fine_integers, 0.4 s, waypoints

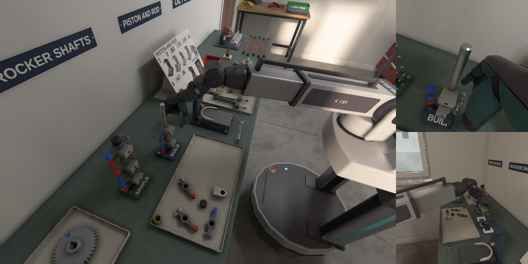R 751 312 162, 3 36 -93, 100 -9 0, 34, tips 14 9 122, 15 84 123, 7 33 80, -8 30 72, -18 31 64. Base. Camera 499 749 624, 22 -66 -72, -93 -36 4
75130,31193,16151,-21161,-19347,-3958,3437,1440,920,12201,1467,8414,12282,662,3299,8011,-822,2987,7212,-1771,3080,6434,0,0,0

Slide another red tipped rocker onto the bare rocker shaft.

70702,30889,17202,-18935,-21224,-3487,3493,1442,1030,12201,1462,8434,12291,619,3616,8673,-916,3144,7673,-1771,3180,6634,1,-11,1
